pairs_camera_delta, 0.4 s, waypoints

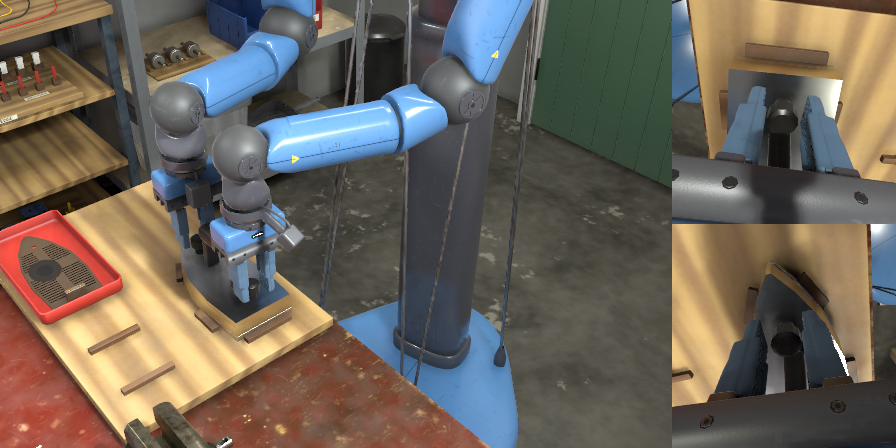R -223 15 1260, 1 81 59, 82 -35 46, 32. L -120 89 1160, 1 81 59, -81 35 -46, 32. Base. Camera 1623, -1 -81 -59

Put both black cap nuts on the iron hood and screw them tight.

R: position x=-4 y=+4 z=-4 rotation rx=-0.5 ry=-36.8 rz=-27.1 grip=-17 | L: position x=+4 y=-4 z=+4 rotation rx=-0.6 ry=-36.8 rz=-27.0 grip=-17 | base forward=+0 left=+0 turn_left=+0.0
